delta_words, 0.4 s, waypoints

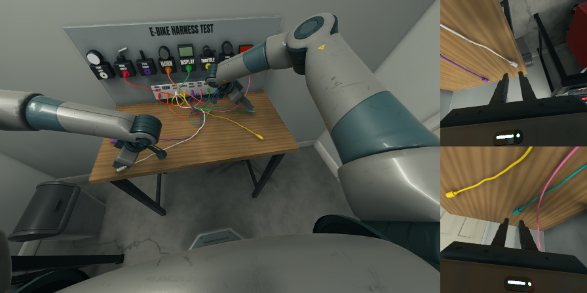R 154 491 634, 67 71 22, -31 0 95, 28. L -387 488 289, -70 71 4, -6 0 -100, 28. Base. Camera 555, 0 81 59, 100 0 0

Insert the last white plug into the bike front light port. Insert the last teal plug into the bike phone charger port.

R left 1 down 2 away 8 tipaway 0 L left 6 down 5 near 2 ccw 1 B500500500
